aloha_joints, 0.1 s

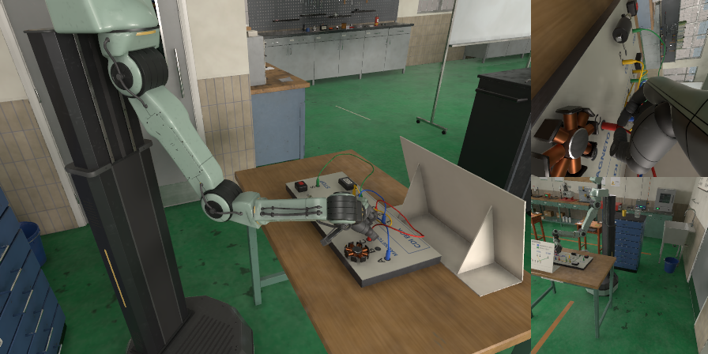R joints -2 25 80 52 -87 -126, 685 196 59, 59 33 -74, -48 88 1, 0, tips 21 46 129, 24 69 131, 8 52 77, -14 50 69. Torso joints 680. Base. Camera 758 -650 700, -40 78 -48, 90 43 -5
[-0.037, 0.431, 1.391, 0.900, -1.513, -2.194, 0.00, 0.021, 0.046, 0.129, 0.024, 0.069, 0.131, 0.008, 0.052, 0.077, -0.014, 0.050, 0.069, 0.680, 0.000, 0.000, 0.000]

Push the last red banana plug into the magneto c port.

[-0.036, 0.431, 1.361, 0.894, -1.499, -2.216, 0.00, 0.025, 0.064, 0.118, 0.029, 0.050, 0.120, 0.008, 0.053, 0.076, -0.014, 0.051, 0.068, 0.680, 0.000, 0.000, 0.000]
